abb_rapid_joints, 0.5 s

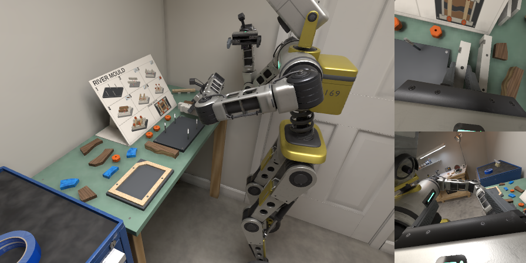R joints 27 21 24 138 -59 94 -4, 259 -137 373, -1 100 -8, 99 0 -12, 110. L joints 66 0 -89 88 -148 81 78, 471 -111 51, 56 -12 -82, -21 -98 0, 23. Torso joints 455. Base. Camera 192 903 614, 20 -81 -55, -97 -25 2
T_ROB_R: MoveAbsJ [26.6,21.0,24.2,137.9,-58.6,94.1,-4.2], vmax, fine, tool0;
T_ROB_R: g_MoveTo 110.0;
T_ROB_L: MoveAbsJ [66.4,-0.1,-89.2,87.6,-148.0,81.5,78.2], vmax, fine, tool0;
T_ROB_L: g_MoveTo 22.6;
Set_torso [455.2];
Set_base [0.0,0.0,0.0];

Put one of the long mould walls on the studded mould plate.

T_ROB_R: MoveAbsJ [26.6,21.0,24.3,137.9,-58.6,94.2,-4.2], vmax, fine, tool0;
T_ROB_L: MoveAbsJ [72.0,17.3,-85.3,105.2,-134.8,71.3,53.5], vmax, fine, tool0;
T_ROB_L: g_MoveTo 0.0;
